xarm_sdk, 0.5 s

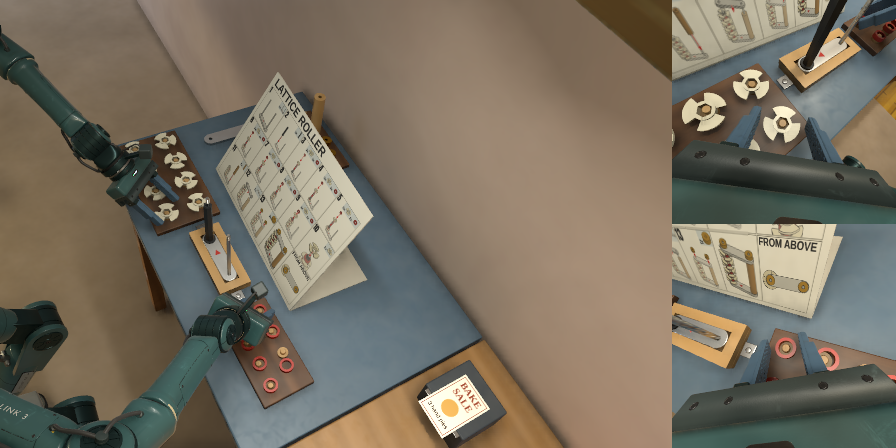R 588 -239 34, 61 36 -71, 50 -87 -1, 39. L 509 73 40, 47 -53 -71, -75 -66 0, 62. Base. Camera 310 -730 1131, 39 45 -81, 85 -50 13
right.set_servo_cartesian([587.7, -239.2, 34.2, -179.5, -45.2, 29.5])
right.set_gripper_position(303)
left.set_servo_cartesian([508.9, 73.2, 39.7, -179.9, -45.2, -48.6])
left.set_gripper_position(480)
base.move(0.0, 0.0, 0.0)

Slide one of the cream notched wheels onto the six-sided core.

right.set_servo_cartesian([587.6, -239.4, 34.3, -179.5, -45.2, 29.5])
left.set_servo_cartesian([508.9, 72.9, 30.9, -179.8, -44.7, -48.6])
left.set_gripper_position(171)
